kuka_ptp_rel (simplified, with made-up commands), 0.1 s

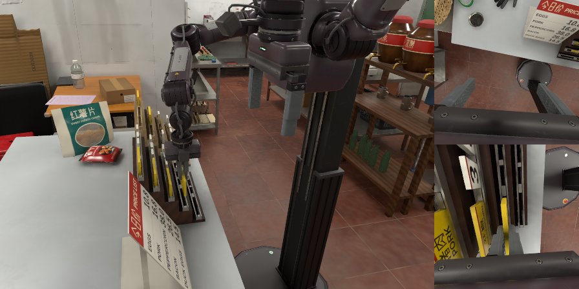R joints 77 7 -107 77 -69 -9 76, 447 11 159, -1 0 -100, -99 11 1, 7. L joints -3 138 1 101 -75 46 109, 406 455 546, 0 0 -100, 0 -100 0, 110. Torso joints 935. Base. Camera 664 895 743, -31 -83 -46, -94 34 3

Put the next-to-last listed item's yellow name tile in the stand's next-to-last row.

R: PTP_REL {A1 -0.83, A2 -0.68, A3 -0.40, A4 -1.42, A5 0.72, A6 -0.19, A7 -0.65}
R: GRIP(0.0)
L: PTP_REL {A1 0.00, A2 -0.02, A3 -0.06, A4 -0.04, A5 0.01, A6 -0.01, A7 -0.06}
